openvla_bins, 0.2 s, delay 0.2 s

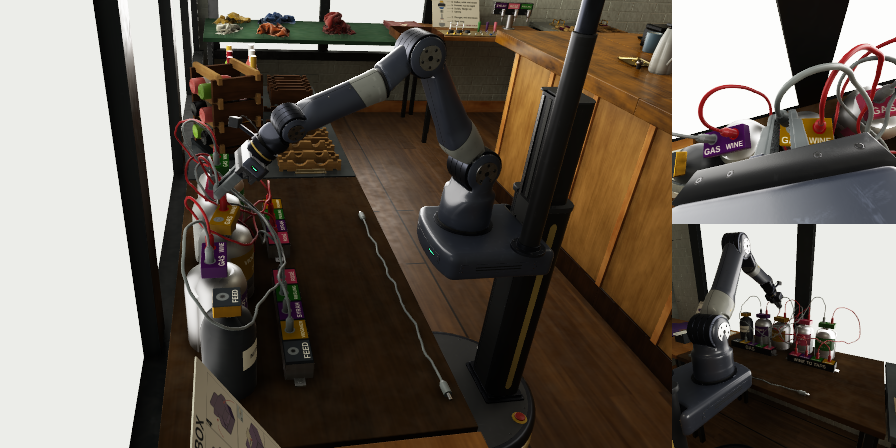R -265 -79 1294, -73 64 22, -18 -50 85, 16. Base. Camera 891, 6 -87 -49

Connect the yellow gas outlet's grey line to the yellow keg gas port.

128 136 133 128 128 128 0 128 128 128
